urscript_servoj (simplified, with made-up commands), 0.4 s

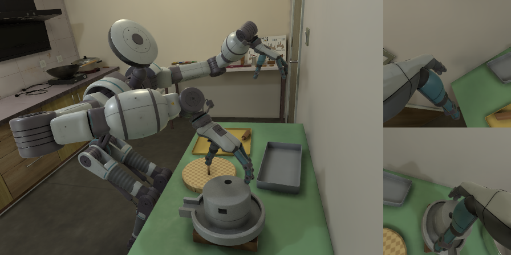R joints -2 104 45 118 68 -73 67, 695 -456 182, 1 0 -100, 91 -41 1, 119, tips 21 -23 147, 30 137 150, 5 138 150. L joints 121 47 -55 104 64 -98 46, 798 230 307, 0 0 -100, -100 0 0, 119, tips 22 14 152, 30 -130 154, 6 -130 154. Torso joints 277. Camera 841 -1159 678, -31 85 -42, 95 29 -10
right: servoj([-0.0379, 1.8186, 0.7804, 2.0631, 1.1894, -1.2700, 1.1737])
right: rq_move(0)
right: set_thumb([0.021, -0.023, 0.147])
right: set_index([0.030, 0.137, 0.150])
right: set_middle([0.005, 0.138, 0.150])
left: servoj([2.1195, 0.8283, -0.9562, 1.8089, 1.1209, -1.7055, 0.7999])
left: rq_move(0)
left: set_thumb([0.022, 0.014, 0.152])
left: set_index([0.030, -0.130, 0.154])
left: set_middle([0.006, -0.130, 0.154])
set_torso([0.277])

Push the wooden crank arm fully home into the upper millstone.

right: servoj([-0.0806, 1.8544, 0.8250, 2.1186, 1.2810, -1.1264, 0.9765])
right: rq_move(2)
right: set_thumb([0.021, -0.016, 0.151])
right: set_index([0.030, 0.119, 0.154])
right: set_middle([0.006, 0.120, 0.155])
left: servoj([2.1192, 0.8291, -0.9557, 1.8089, 1.1212, -1.7047, 0.7994])
